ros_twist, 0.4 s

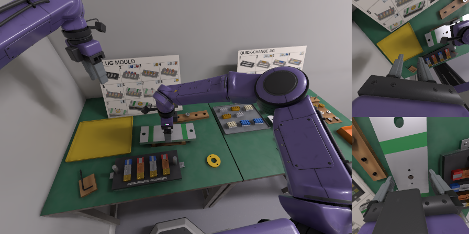R 528 -41 53, 0 0 -100, -100 8 0, 94. L 599 180 321, 0 0 -100, -65 -76 0, 38. Base. Camera 128 -13 596, 66 -11 -74, -17 -99 0

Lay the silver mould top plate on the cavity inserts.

right_twist: {linear: {x: 0.001, y: 0.000, z: -0.024}, angular: {x: 0.00, y: 0.00, z: 0.00}}
right_gripper: {position: 0.094}
left_twist: {linear: {x: 0.000, y: 0.000, z: 0.000}, angular: {x: 0.00, y: 0.00, z: 0.00}}
left_gripper: {position: 0.038}
cmd_vel: {linear: {x: 0.000, y: 0.000}, angular: {z: 0.000}}
